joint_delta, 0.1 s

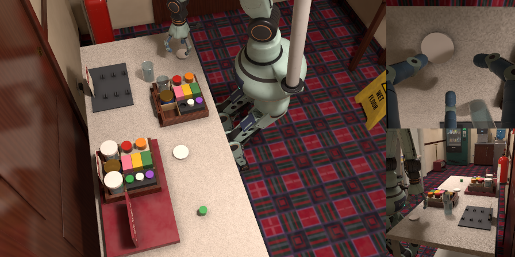R joints 29 15 133 12 24 -100, 288 -166 76, 1 1 -100, 48 88 1, 73, tips 0 -45 147, 39 22 146, -39 22 147. Torso joints 255. Base. Camera 502 1058 1260, -12 -54 -83, -97 23 0

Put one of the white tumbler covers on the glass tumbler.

R538537501510466478501i500500500m500500500 B500500500
